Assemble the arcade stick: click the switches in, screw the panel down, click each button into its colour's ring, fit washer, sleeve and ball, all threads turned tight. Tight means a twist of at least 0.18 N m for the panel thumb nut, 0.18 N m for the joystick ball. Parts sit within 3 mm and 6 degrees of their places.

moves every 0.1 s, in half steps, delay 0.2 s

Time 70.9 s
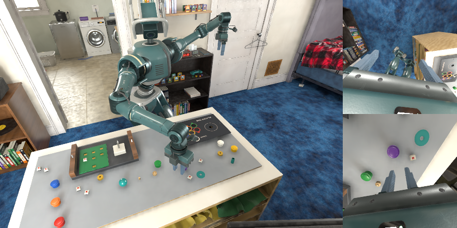C537 R511669370500600501583501444027e449607413 L588606573500600500499500400110e562584635

R513520496500498498500
R503512496
hold
R500500500
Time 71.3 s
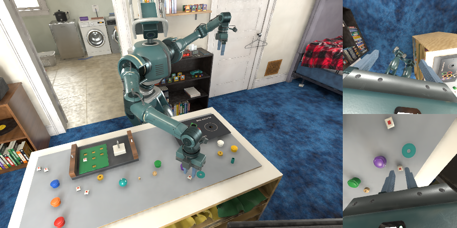C537 R520672368500600500586500448027e461609415 L588606573500600500499500400110e562584635

hold
hold
hold
hold
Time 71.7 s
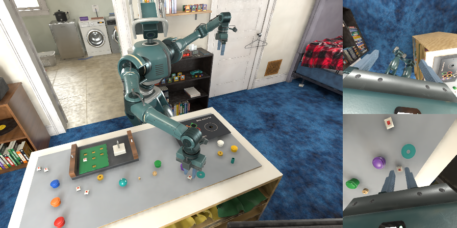C537 R520672368500600501586500448027e461609415 L588606573500600500499500400110e562584635

R500512500500504500500
R498522500500506500500
R498524500
R500518500
hold
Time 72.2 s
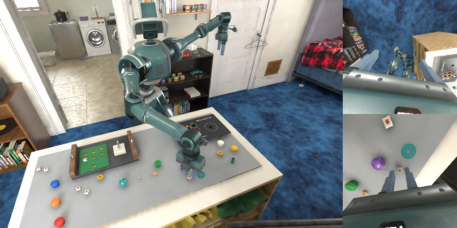C537 R520675368500600500585500447027e461610415 L588606573500600500499500400110e562584635

R500504502
hold
R500500500500502500473
hold
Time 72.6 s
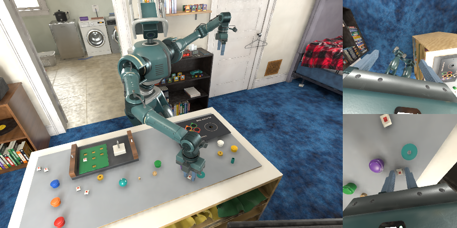C537 R520677368500600500584500446027e461611415 L588606573500600500499500400110e562584635

hold
R500500500
hold
hold
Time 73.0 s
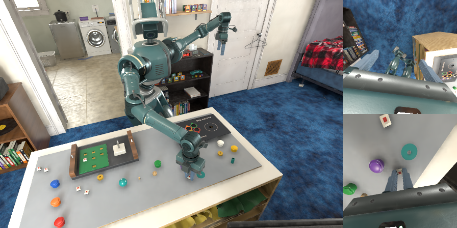C537 R520677368500600500584500445015e461612415 L588606573500600500499500400110e562584635

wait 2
R500486500
R494472501
R467466504500504500500
R433470508500510500500
R400476513500516500500
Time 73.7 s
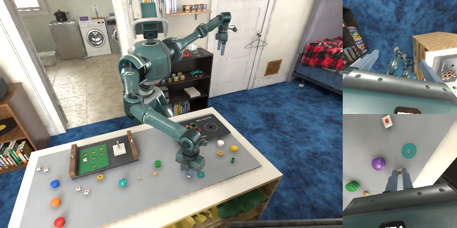C537 R520674368500600500584500446014e460610415 L588606573500600500499500400110e562584635

R381482515500518500500
R373486516502520500500
R371488518502520500500
R369492517502520500500
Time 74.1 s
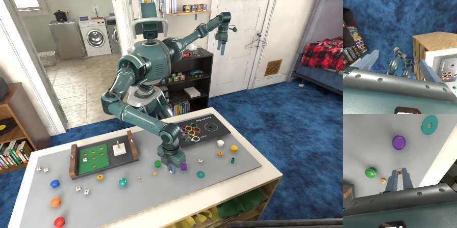C537 R498669371500600499577499436014e438607413 L588606573500600500499500400110e562584635

R369494517502522502500
R371494518502524502500
R371492516500522500500
R369492515500522500500e408494561 Le500500500
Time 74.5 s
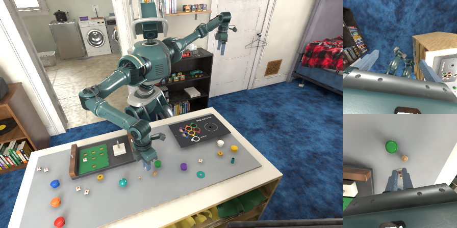C537 R470667375500600500566500425014e413605419 L588606573500600500499500400110e562584635

R369494515500522500500e418498562
R371496516502522500500e425498566
R373498516502522500500e433496567
R379502515500520502500e444498563
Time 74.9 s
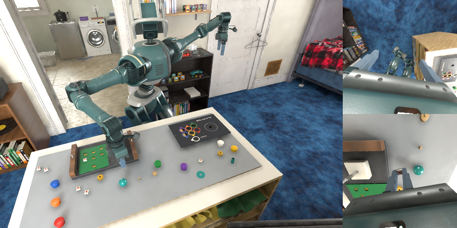C537 R443666378501600500553499415014e393604432 L588606573500600500499500400110e562584635

R392504513500518502500
R411506510500516500500
R430508508500514500500
R457514504
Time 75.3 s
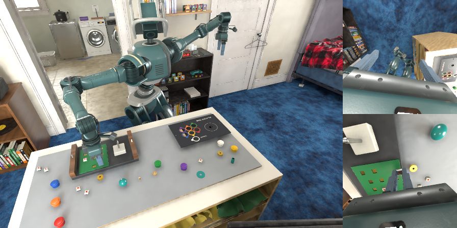C537 R419666381500600500540500409014e381603445 L588606573500600500499500400110e562584635

R481520503
hold
R500506500
hold
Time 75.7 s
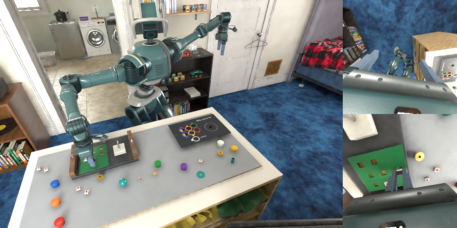C537 R411669382500600500536500407014e378602449 L588606573500600500499500400110e562584635

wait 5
R500502498
R500506498
R500510500
R500510500
R500510500
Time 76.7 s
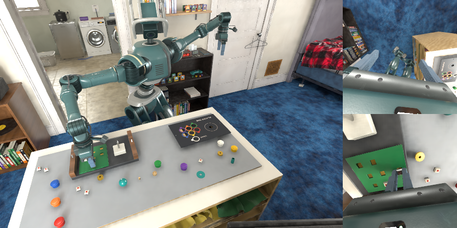C537 R411670382500600500536500407014e379603449 L588606573500600500499500400110e562584635

R498510500
R500512500
R500514500
R500514500
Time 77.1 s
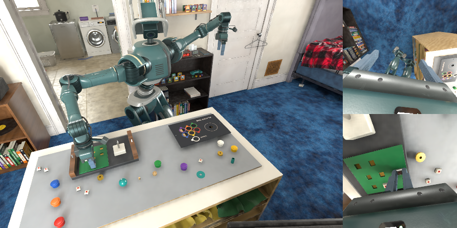C537 R411672382500600500536500407014e379603449 L588606573500600499499499400110e562584635

R500518500
R500522500
R500526500
R500530500e500510498
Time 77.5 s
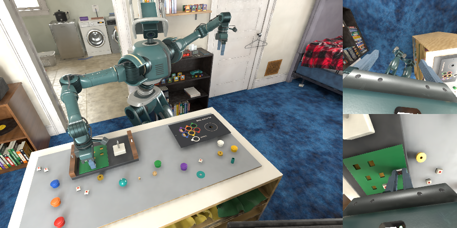C537 R411673382500600500536499407014e379603448 L588606573500600499499499400110e562584635

R499504496500500500500
R500504498502500500500
hold
hold
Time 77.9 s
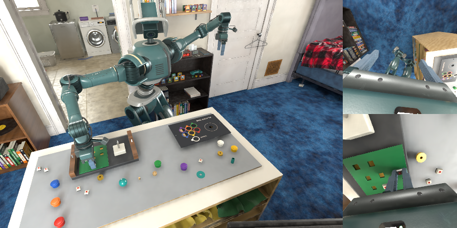C537 R411673382500600499536499407014e379603449 L588606573500600499499499400110e562584635

hold
hold
R500502500
hold
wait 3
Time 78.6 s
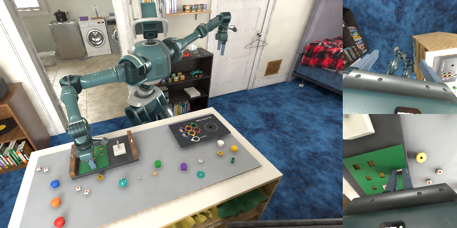C537 R411673382500600500536500407014e379603449 L588606573500600500499500400110e562584635

R500500500
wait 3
R500500500500500500510
R500500500500500500508
hold
hold
R500498500
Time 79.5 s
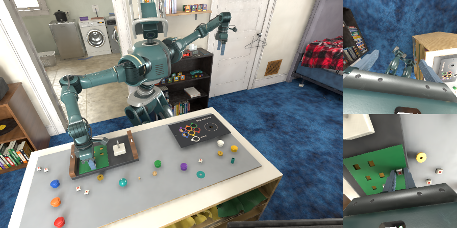C537 R411673382500600500536500407022e379603449 L588606573500600500499500400110e562584635

R500488500
R501476494
R502468476
R506470452500502500505
R509488424502512500500
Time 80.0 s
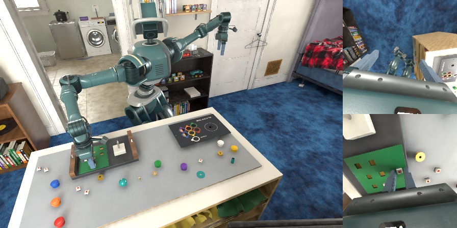C537 R411670381500600500536500407022e379603449 L588606573500600500499500400110e562584635

R511504404500520500500
R511514404500526502500
R507516416500528502500
R506518434498528502500
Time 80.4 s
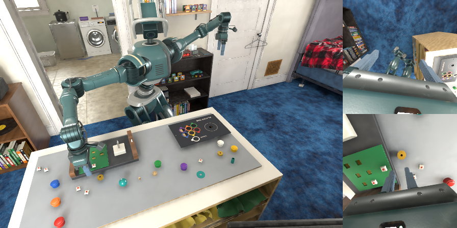C537 R413667367501600500529500404027e387603438 L588606573500600499499499400110e562584635

R505518452498524500500
R501518474
R498516489
R498510498
